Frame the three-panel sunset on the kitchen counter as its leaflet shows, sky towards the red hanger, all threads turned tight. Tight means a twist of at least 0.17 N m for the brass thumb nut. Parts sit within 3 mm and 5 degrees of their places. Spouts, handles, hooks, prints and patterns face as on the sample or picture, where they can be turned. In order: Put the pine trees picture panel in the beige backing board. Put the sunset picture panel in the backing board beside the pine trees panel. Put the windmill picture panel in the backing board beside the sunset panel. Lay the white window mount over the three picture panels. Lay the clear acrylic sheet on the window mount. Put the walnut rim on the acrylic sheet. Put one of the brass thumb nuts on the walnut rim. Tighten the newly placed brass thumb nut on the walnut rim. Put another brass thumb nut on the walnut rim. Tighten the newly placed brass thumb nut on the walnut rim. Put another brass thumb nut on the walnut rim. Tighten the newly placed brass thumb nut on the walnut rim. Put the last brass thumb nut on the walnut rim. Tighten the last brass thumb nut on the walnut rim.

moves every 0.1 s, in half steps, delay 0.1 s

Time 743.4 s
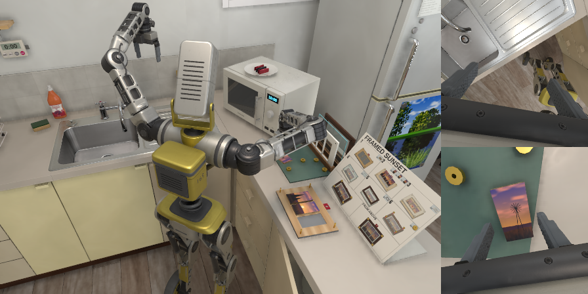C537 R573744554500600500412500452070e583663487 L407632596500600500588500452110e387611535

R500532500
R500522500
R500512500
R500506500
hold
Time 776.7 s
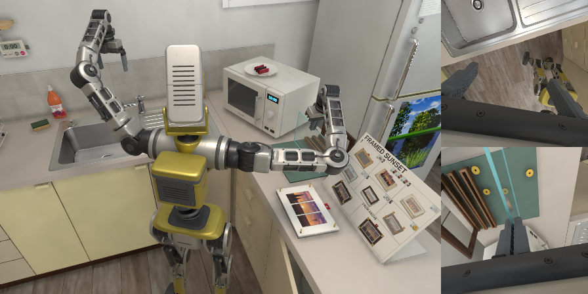C537 R595688523491596528403498476002e591669447 L373632563500600500597500477110e370611503

B437500503
B437500502
B440500502
B445500502
B453500502
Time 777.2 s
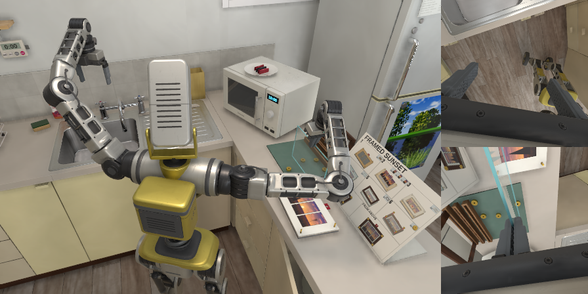C537 R586688492491595528403498475002e584669416 L364632530500600500597500477110e362611469

B463500502
B476500501
B488500500
B492500493
B483500479
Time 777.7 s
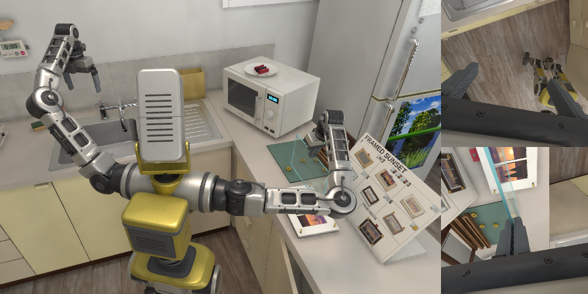C537 R583688477491595528403498474002e580669399 L360632515500600500597500478110e358611451

B467501461
R502496488 L501496491 B454502447
L501496491 B447502440
B447502440
B454502447
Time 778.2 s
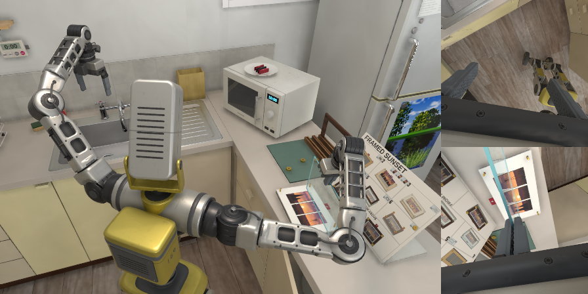C537 R587688433496595530400498492002e572669362 L374632509500600500592500461110e360611448

B466502460
B481501478
hold
R501502508 L501502506
R501500506
